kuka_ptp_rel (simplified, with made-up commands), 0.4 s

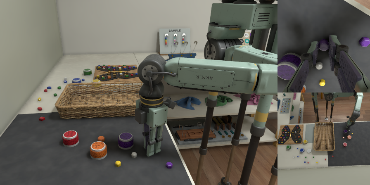R joints -82 92 88 120 87 91 133, 618 158 23, 0 0 -100, -17 99 0, 21. Torso joints 609. Base. Camera 868 635 437, -37 -84 -40, -92 40 0

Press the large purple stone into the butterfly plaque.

PTP_REL {A1 2.35, A2 4.68, A3 -7.46, A4 0.70, A5 -7.77, A6 3.84, A7 -1.86}
GRIP(0.3)
